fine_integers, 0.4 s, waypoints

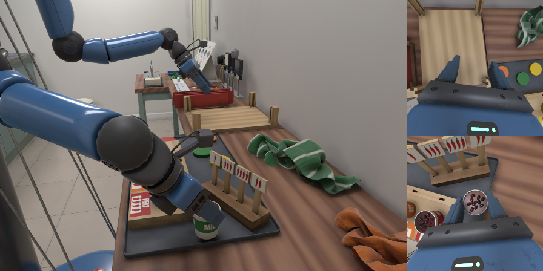R 435 -334 67, 56 25 -79, 41 -91 0, 52. L 568 254 160, 60 -16 -79, -26 -97 0, 67. Base. Camera 345 -754 400, 19 90 -39, 98 -21 -1
43490,-33377,6734,-27874,-6010,-9565,5240,56826,25414,16033,28652,-3738,9887,6749,0,0,0

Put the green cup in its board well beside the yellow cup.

42676,-29075,12703,-27483,-6814,-9436,5014,56806,25435,16050,28649,-3737,9892,6749,14,18,-3
